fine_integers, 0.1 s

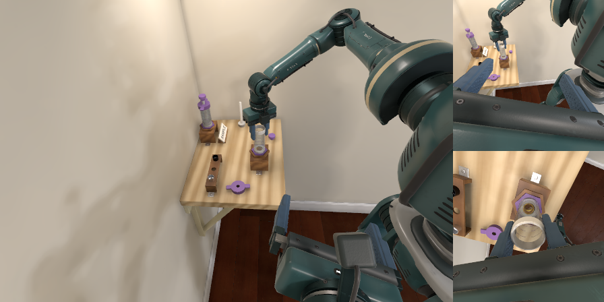R 337 -480 156, 1 -1 -100, -94 -35 -1, 44. L 321 56 436, -31 -90 -30, -90 38 -20, 110. Base. Camera 440 232 751, 3 -73 -68, -99 5 -10
33657,-47995,15611,25823,-17832,311,4420,32105,5601,43648,9870,-17419,9675,11000,0,0,0

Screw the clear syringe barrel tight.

33754,-47990,15612,21201,-23243,312,3405,32110,5617,43647,9870,-17418,9677,11000,-17,-18,0
